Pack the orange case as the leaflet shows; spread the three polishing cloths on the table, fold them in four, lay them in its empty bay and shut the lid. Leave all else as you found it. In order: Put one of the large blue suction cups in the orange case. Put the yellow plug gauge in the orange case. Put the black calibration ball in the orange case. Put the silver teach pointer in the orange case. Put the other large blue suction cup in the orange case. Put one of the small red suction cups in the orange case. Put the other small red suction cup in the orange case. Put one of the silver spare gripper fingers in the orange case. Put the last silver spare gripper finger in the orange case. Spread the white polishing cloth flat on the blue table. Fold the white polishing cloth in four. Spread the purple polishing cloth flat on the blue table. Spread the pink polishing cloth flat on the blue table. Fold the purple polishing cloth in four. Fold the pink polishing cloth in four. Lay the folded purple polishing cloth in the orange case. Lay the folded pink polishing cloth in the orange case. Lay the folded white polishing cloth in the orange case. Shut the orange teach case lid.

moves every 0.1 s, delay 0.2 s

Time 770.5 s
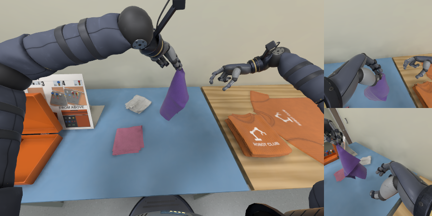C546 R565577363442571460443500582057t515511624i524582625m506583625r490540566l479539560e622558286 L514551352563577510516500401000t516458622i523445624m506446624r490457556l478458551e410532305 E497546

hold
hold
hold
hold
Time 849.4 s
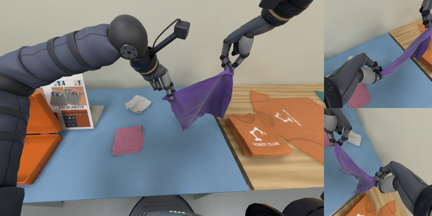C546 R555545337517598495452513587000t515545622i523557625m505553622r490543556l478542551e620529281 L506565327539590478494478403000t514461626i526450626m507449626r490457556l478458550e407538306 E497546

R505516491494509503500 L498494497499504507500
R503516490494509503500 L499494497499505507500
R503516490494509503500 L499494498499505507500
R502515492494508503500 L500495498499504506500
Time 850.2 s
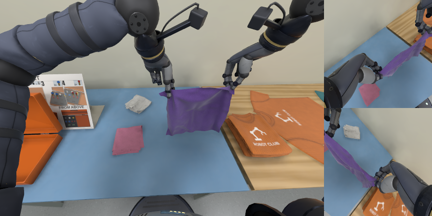C546 R558558329504597474473526593000t515545622i523557625m505553622r490543556l478542551e624535277 L504560324518594471486473405000t514461626i526450626m507449626r490457556l478458550e413530306 E497546

R500501499500501500500 L500500500500500501500
hold
hold
hold
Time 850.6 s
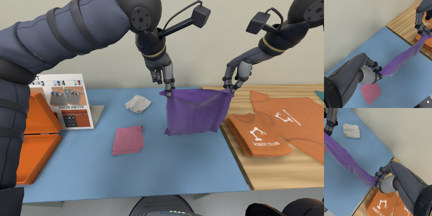C546 R558560328502596472476527593000t515545622i523557625m505553622r490543556l478542551e625536276 L504560324516594471486473405000t514461626i526450626m507449626r490457556l478458550e414529306 E497546

hold
hold
hold
hold
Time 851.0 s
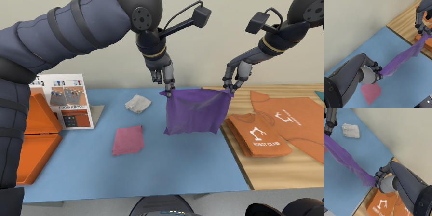C546 R558560328502596472476527593000t515545622i523557625m505553622r490543556l478542551e625536276 L504560324516594471486473405000t514461626i526450626m507449626r490457556l478458550e415529306 E497546

hold
hold
hold
hold
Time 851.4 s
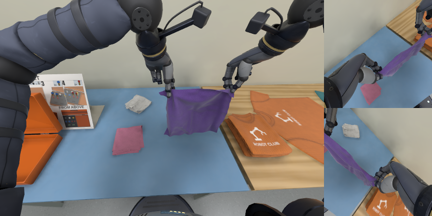C546 R558560328502596472476527593000t515545622i523557625m505553622r490543556l478542551e625536276 L504560324516594471486473405000t514461626i526450626m507449626r490457556l478458550e415529306 E497546

hold
R503503494 L500503494500501500500
R505507489 L501507488500502501500
R506515485 L502514485501502502500
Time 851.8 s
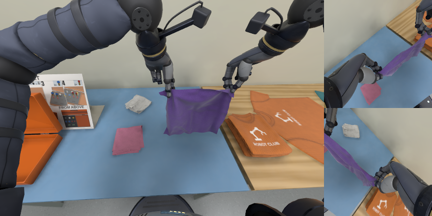C546 R558560328502596472476527593000t515545622i523557625m505553622r490543556l478542551e625536276 L504560324516594471486473405000t514461626i526450626m507449626r490457556l478458550e415529306 E497546

R506521487500501500500 L502521487501502502500
R505525502501502500500e506508491 L502525502501502502500
R502526518502501500500 L501526518502502502500
R500524531502501500500 L500525531502502502500
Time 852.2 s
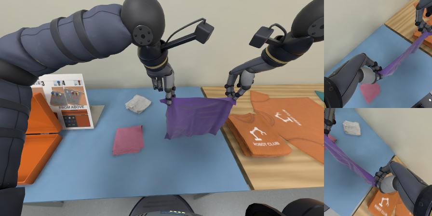C546 R561565323502596473477527593000t515545622i523557625m505553622r490543556l478542551e628540272 L504565319513595471484474405000t514461626i526450626m507449626r490457556l478458550e414530307 E497546

R500523537502501500500 L500523537502502502500
R500524541503501500500 L500523540503501502500e505513505
R500526541503501500500 L500526541504501502500e507512505
R500528540503501500500 L500528540504502502500e507514505
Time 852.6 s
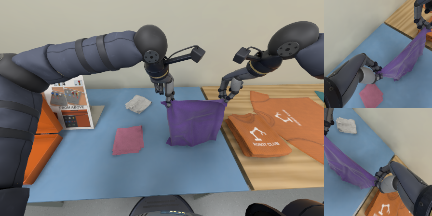C546 R561576334502597475478525594000t515545622i523557625m505553622r490543556l478542551e628542274 L505576330509596474482475405000t514461626i526450626m507449626r490457556l478458550e416537309 E497546

R500530539503502499500 L499530539503502502500
R500533538503502499500e489505519 L500532538503501502500
R500534536503501500500e489505518 L500534536504501502500
R500536535503501500500 L500536535504502502500
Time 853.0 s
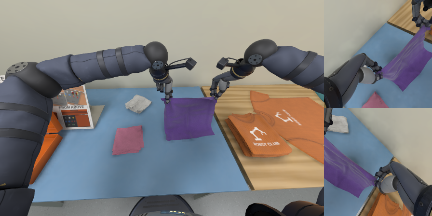C546 R561588351502598478480522596000t515545622i523557625m505553622r490543556l478542551e623544283 L504588347505597477481479404000t514461626i526450626m507449626r490457556l478458550e419543311 E497546

R500536535504501500500 L500537535503502502500
R499537535504501500500 L499537535503501501500
R498536534 L499536533504500500500
R498535532503500500500 L498535532
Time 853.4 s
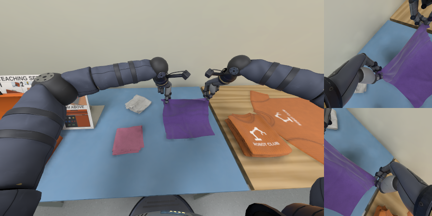C546 R561603367502598482482518597000t515545622i523557625m505553622r490543556l478542551e618548291 L504603363501598481479482404000t514461626i526450626m507449626r490457556l478458550e424551314 E497546

R498533531504500500500 L497534531503500500500e515518502
R498531529 L497531529503500500500e516515502
R498528526503500501500 L498528526503500500500
R499524521504500501500e487510511 L499524521503499500500
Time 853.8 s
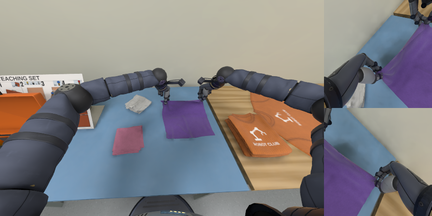C546 R560619381502599485482515597000t515545622i523557625m505553622r490543556l478542551e611554299 L504619376501599485479485403000t514461626i526450626m507449626r490457556l478458550e431560315 E497546

R499518517e488507510 L499518517503499500500
R499512511502501500500 L499512511503500499500
R499508507 L499508507
R500503504 L499503504
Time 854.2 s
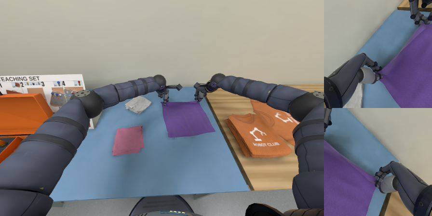C546 R559629390501599489481511598000t515545622i523557625m505553622r490543556l478542551e604559305 L503629386500599488479488403000t514461626i526450626m507449626r490457556l478458550e437566315 E497546

hold
hold
hold
R500500501 L499500502i496508497
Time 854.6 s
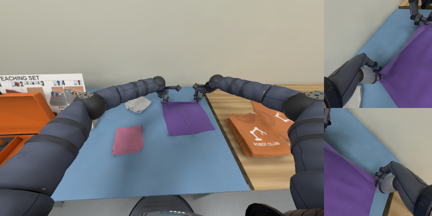C546 R559631392501599489482511598000t515545622i523557625m505553622r490543556l478542551e603560306 L503631388501599489479490403000t514461626i526450626m507449626r490457556l478458550e438567315 E497546

R500500503t501502499i500497499m501501501r500499502l500499501 L499501504500499501500t502485495i497505498m499506497r500501502l500501501
R499501506501500500500t500492502i500503500m501507502r500499504l501498506 L500501505501499501500t501499498i498495500m499495499r500501504l501501503
R500501507502500500500t500488503i500504501m501508503r500496507l501498505 L500501506502500501500t501499499i499497500m499497500r500503507l501502507
R499500507503500500500t500480502i500512500m500514502r500498507l501499507 L500500508502500500500t501508499i500488500m499489500r500502508l500501505
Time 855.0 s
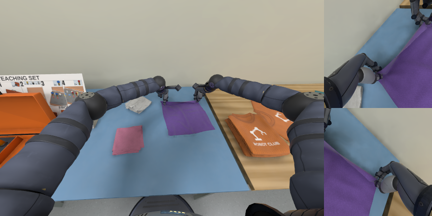C546 R559631393501599490482510598000t515544622i524557625m506554623r490543557l478541551e603560306 L503631389501599490480490403000t514461626i525449626m507449626r490458557l478459551e439567315 E497546

R499499508503500500500t500491501i500504500m500505501r500499505 L500500508503500500500t501505500i500494500m500495500r500501505l500501503
R499499510504500500500t500490500i500508500m500508500r500501503l500499502 L499499509504500500500t500511500i500489500m500490500r500500502l500500502
R499499511504500500500i500504500r500500502l500500501 L499498511504500500500t500511500i499490500m500490500r500500501
R499496512505500500500 L499496512505500500500r500500501l500500502
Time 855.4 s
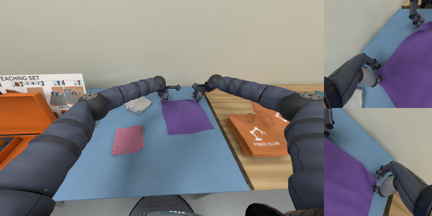C546 R559631397501600493482507598022t515528624i523565625m506565625r490540565l479539559e601561307 L502631392500600493480493402011t515466624i524440626m506440625r490460565l478460557e441568315 E497546

R499492511505500500500t500497500i500502500m500502500 L500493511505500500500t500501500i500499500m500499500
R499487508505500500500 L500486509505500500500t500503500i500497500m500497500
R500481505505500500500t500496500i500504500m500504500 L500480505505500501500l501500501
R500474498504500501500 L499475498504500501500t500506500i500494500m500494500
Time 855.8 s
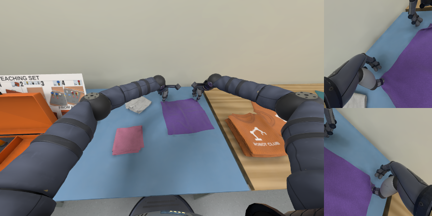C546 R559629401501600500482500598032t515523624i523570625m506570625r490540566l479539559e599562308 L502629397500600500480500402027t515475624i524432626m506432626r490460566l478461559e442568315 E497546

R501469492503500501500t500496500i500504500m500504500e513484491 L500471491503500500500t500503500i500498500m500497500e484480501
R501471484t500497500i500503500m500503500 L501470484t500505500i500495500m500495500
R501475478t500496500i500504500m500504500 L501475478t500503500i500497500m500497500
R502483472499499500500 L500483472499499500500t500504500i500496500m500496500
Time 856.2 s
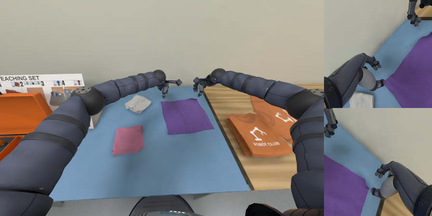C546 R559618400500600506482494598040t515519624i523574625m507575625r490540566l479539560e603558306 L502618396499600506480505402037t515479624i524427626m506427626r490460566l479461560e438562315 E497546

R503489468498498500500 L500489468498497500500t500503500
R504493466498498499500 L500492466497497500500
R503493465498498500500e519493479 L500493465497497500500e486490498
R503493465498497500500 L500493465498496500500e487488497
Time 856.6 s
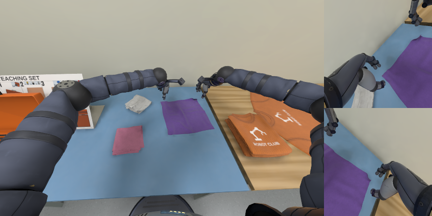C546 R560611388500600505481495598047t515516624i523578625m507578625r490540566l479539560e612553299 L502611384500600504482504402046t515483624i524423626m506423626r490460566l479461560e430557315 E497546

R503493466497497500500 L499493466498496500500
R503494470 L499494470498497500500
R502494476498498500500 L500495475498498500500
R502496481 L500497481498498500500
